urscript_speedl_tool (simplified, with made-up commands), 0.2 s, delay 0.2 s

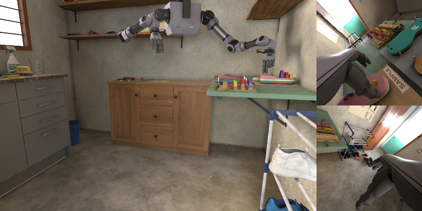R 5 -53 1512, 0 100 0, 22 0 -97, 96, tips 15 -12 123, 26 105 124, 5 106 125, -16 106 122, -40 102 103. L 786 88 1555, -1 100 -1, 43 2 90, 79, tips 15 1 124, 25 -94 126, 5 -93 126, -11 -40 66, -27 -38 59. Base. Camera 1049, 0 22 98, 100 0 0

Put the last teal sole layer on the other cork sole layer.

right: speedl(in_tool([0.000, 0.000, 0.000, 0.00, 0.00, 0.00]), a=5)
right: rq_move(0)
right: set_thumb([0.000, 0.000, 0.000])
right: set_index([0.000, 0.000, 0.000])
right: set_middle([0.000, 0.000, 0.000])
right: set_ring([0.000, 0.000, 0.000])
right: set_little([0.000, 0.000, 0.000])
left: speedl(in_tool([-0.013, 0.008, -0.001, 0.00, 0.00, 0.00]), a=5)
left: rq_move(43)
left: set_thumb([0.000, 0.000, 0.000])
left: set_index([0.000, 0.000, 0.000])
left: set_middle([0.000, 0.000, 0.000])
left: set_ring([0.000, 0.000, 0.000])
left: set_little([0.000, 0.000, 0.000])
set_base([0.000, 0.000, 0.00])
